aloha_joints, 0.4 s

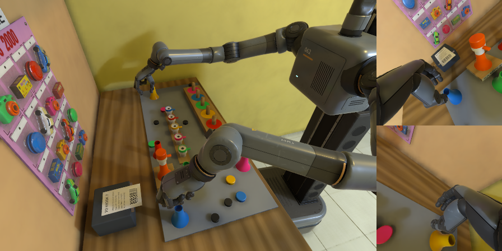R joints 59 38 -33 52 47 -62 15, 791 -321 90, 0 1 -100, 100 1 0, 35, tips 17 21 124, 26 72 125, 6 72 125, -13 40 67. L joints 50 65 -43 91 58 -63 35, 698 331 127, 0 0 -100, -100 0 0, 35, tips 17 -21 124, 26 -72 125, 6 -73 124, -13 -40 67. Torso joints 623. Base. Camera 702 615 626, -10 -75 -65, -99 16 -3
[0.866, 1.139, -0.758, 1.584, 1.021, -1.103, 0.615, 0.36, 0.017, -0.021, 0.124, 0.026, -0.072, 0.125, 0.006, -0.073, 0.124, -0.013, -0.040, 0.067, 1.032, 0.656, -0.567, 0.913, 0.820, -1.085, 0.266, 0.36, 0.017, 0.021, 0.124, 0.026, 0.072, 0.125, 0.006, 0.072, 0.125, -0.013, 0.040, 0.067, 0.623, 0.000, 0.000, 0.000]

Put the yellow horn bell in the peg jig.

[0.866, 1.138, -0.758, 1.583, 1.021, -1.103, 0.615, 0.36, 0.017, -0.021, 0.124, 0.025, -0.072, 0.125, 0.006, -0.073, 0.125, -0.013, -0.040, 0.066, 1.070, 0.675, -0.550, 0.937, 0.830, -1.149, 0.266, 0.36, 0.017, 0.021, 0.124, 0.025, 0.072, 0.125, 0.006, 0.072, 0.125, -0.013, 0.040, 0.067, 0.623, 0.000, 0.000, 0.000]
